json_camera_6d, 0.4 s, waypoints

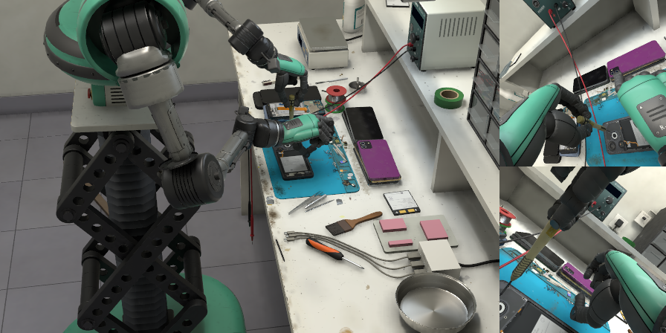R 175 -51 1917, 60 52 61, 74 -66 -16, 16, tips 17 25 106, 17 68 107, 6 44 74, -10 41 66, -21 39 60. L 100 -156 1931, 4 79 62, -91 29 -31, 7, tips 15 -35 124, 23 -56 125, 6 -58 125, -10 -42 60, -21 -40 54. Base. Camera 1888, -1 -81 -58
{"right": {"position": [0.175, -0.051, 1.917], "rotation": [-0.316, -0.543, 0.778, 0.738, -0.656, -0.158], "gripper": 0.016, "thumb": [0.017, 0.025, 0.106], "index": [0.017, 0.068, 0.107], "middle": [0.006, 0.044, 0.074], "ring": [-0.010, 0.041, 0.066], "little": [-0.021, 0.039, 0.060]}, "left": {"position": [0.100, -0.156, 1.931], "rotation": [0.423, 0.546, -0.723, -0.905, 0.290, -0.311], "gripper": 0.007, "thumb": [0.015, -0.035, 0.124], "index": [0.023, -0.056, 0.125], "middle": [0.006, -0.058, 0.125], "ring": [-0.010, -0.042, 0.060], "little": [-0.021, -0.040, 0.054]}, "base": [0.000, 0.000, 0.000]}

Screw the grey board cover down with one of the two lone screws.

{"right": {"position": [0.175, -0.051, 1.917], "rotation": [-0.316, -0.544, 0.778, 0.738, -0.656, -0.159], "gripper": 0.016, "thumb": [0.017, 0.025, 0.107], "index": [0.017, 0.068, 0.108], "middle": [0.006, 0.044, 0.074], "ring": [-0.010, 0.041, 0.066], "little": [-0.021, 0.039, 0.060]}, "left": {"position": [0.101, -0.156, 1.931], "rotation": [0.635, 0.476, -0.609, -0.772, 0.413, -0.482], "gripper": 0.000, "thumb": [0.015, -0.039, 0.123], "index": [0.023, -0.055, 0.125], "middle": [0.006, -0.057, 0.125], "ring": [-0.010, -0.042, 0.060], "little": [-0.021, -0.041, 0.054]}, "base": [0.000, 0.000, 0.000]}
